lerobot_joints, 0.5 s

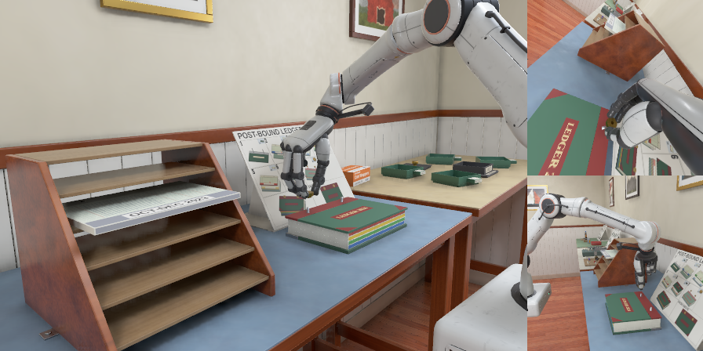R joints 22 39 72 8 95 -140, 672 -106 118, 0 0 -100, 18 98 0, 19, tips 21 44 177, 34 85 178, 9 85 178, -15 60 80, -31 59 72. Torso joints 473. Base. Camera -50 674 351, 74 -65 -18, -66 -75 -2
{"j1.pos": 21.6, "j2.pos": 39.2, "j3.pos": 71.9, "j4.pos": 8.3, "j5.pos": 94.9, "j6.pos": -140.3, "grip.pos": 14, "thumb_x.pos": 21.4, "thumb_y.pos": 44.1, "thumb_z.pos": 176.7, "index_x.pos": 33.6, "index_y.pos": 84.9, "index_z.pos": 178.4, "middle_x.pos": 8.5, "middle_y.pos": 84.7, "middle_z.pos": 178.0, "ring_x.pos": -14.5, "ring_y.pos": 60.5, "ring_z.pos": 79.7, "little_x.pos": -31.2, "little_y.pos": 59.4, "little_z.pos": 72.4, "t1.pos": 472.6, "forward.pos": 0.0, "left.pos": 0.0, "turn_left.pos": 0.0}

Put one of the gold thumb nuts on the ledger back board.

{"j1.pos": 21.6, "j2.pos": 40.0, "j3.pos": 72.3, "j4.pos": 9.0, "j5.pos": 93.6, "j6.pos": -140.5, "grip.pos": 3, "thumb_x.pos": 21.6, "thumb_y.pos": 59.1, "thumb_z.pos": 172.7, "index_x.pos": 32.3, "index_y.pos": 77.4, "index_z.pos": 175.6, "middle_x.pos": 8.6, "middle_y.pos": 77.1, "middle_z.pos": 174.9, "ring_x.pos": -14.1, "ring_y.pos": 60.3, "ring_z.pos": 79.1, "little_x.pos": -30.3, "little_y.pos": 58.9, "little_z.pos": 72.7, "t1.pos": 472.6, "forward.pos": 0.2, "left.pos": 0.0, "turn_left.pos": 0.0}
